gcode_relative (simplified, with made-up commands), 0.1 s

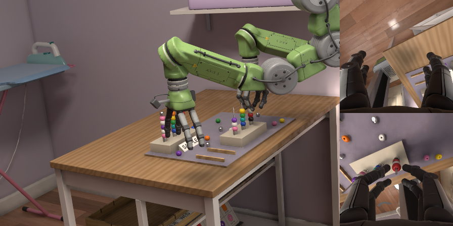R 405 -55 117, 0 0 -100, -42 -91 0, 25, tips 19 -20 147, 18 21 147, -18 20 146, -18 -20 147. L 408 435 157, 0 0 -100, 84 -54 0, 126, tips 18 74 147, 18 -74 147, -18 -74 147, -18 74 147. Base. Camera -432 1773 676, 53 -80 -27, -85 -52 -11

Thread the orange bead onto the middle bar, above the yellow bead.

T1 G91 G1 X1.1 Y0.9 Z9.9 A0.0 B0.0 C0.5 S24.3
